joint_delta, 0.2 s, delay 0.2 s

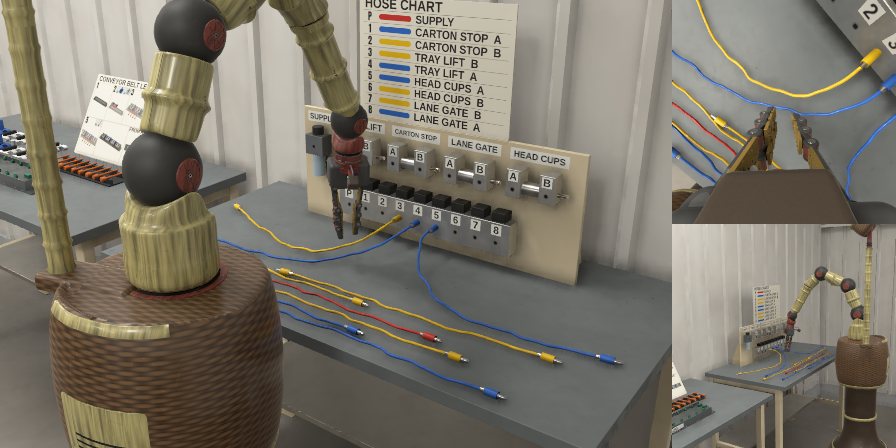R joints 11 23 33 93 18 24 -60, 612 -82 106, 15 9 -98, 53 -85 0, 25. Torso joints 340. Base. Camera -930 -726 805, 85 37 -38, 39 -92 -2

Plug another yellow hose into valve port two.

R469469533520528504329500 B500500500
